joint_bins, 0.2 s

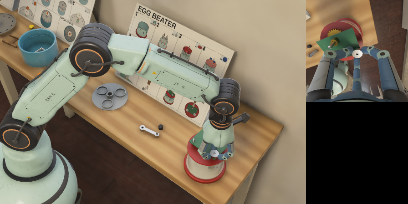R joints 59 29 81 8 65 81, 284 -472 142, 0 0 -100, -80 -60 0, 24, tips 0 -19 146, 18 11 147, -17 10 147. Torso joints 249. Base. Camera -356 -758 1170, 50 41 -76, 63 -78 0

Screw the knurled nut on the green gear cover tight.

128 128 128 128 128 128 10 128 139 122 114 119 118 143 119 118 128 128 128 128
